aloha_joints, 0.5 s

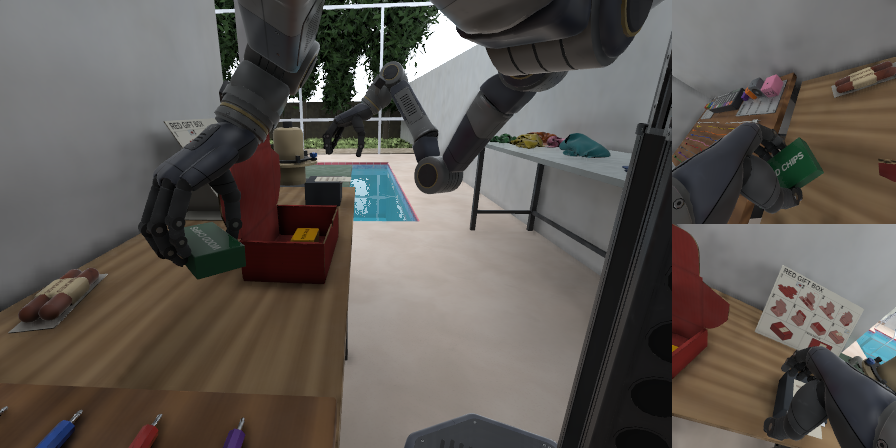R joints 22 41 7 97 32 -108 -20, 520 -293 956, 3 22 -97, 97 23 9, 71, tips 15 4 124, 21 90 125, 4 89 125, -13 90 122, -27 90 109. L joints 64 96 -99 119 59 -98 119, 416 328 919, 0 0 -100, -45 -89 0, 50, tips 16 -12 125, 21 -77 125, 4 -77 125, -13 -77 122, -28 -75 109. Torso joints 526. Base. Camera 108 591 1064, 42 -85 -32, -90 -44 -1
[1.109, 1.677, -1.724, 2.070, 1.021, -1.702, 2.075, 0.52, 0.016, -0.012, 0.125, 0.021, -0.077, 0.125, 0.004, -0.077, 0.125, -0.013, -0.077, 0.122, -0.028, -0.075, 0.109, 0.386, 0.724, 0.121, 1.695, 0.558, -1.889, -0.347, 0.74, 0.015, 0.004, 0.124, 0.021, 0.090, 0.125, 0.004, 0.089, 0.125, -0.013, 0.090, 0.122, -0.027, 0.090, 0.109, 0.526, 0.000, 0.000, 0.000]

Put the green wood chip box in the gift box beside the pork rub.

[0.918, 1.749, -1.397, 2.058, 1.229, -1.965, 2.010, 0.37, 0.014, -0.024, 0.124, 0.021, -0.070, 0.124, 0.004, -0.073, 0.124, -0.013, -0.076, 0.122, -0.027, -0.075, 0.109, 0.386, 0.724, 0.121, 1.694, 0.559, -1.888, -0.348, 0.74, 0.015, 0.004, 0.124, 0.021, 0.090, 0.125, 0.004, 0.089, 0.125, -0.013, 0.089, 0.122, -0.028, 0.092, 0.109, 0.526, 0.000, 0.000, 0.000]
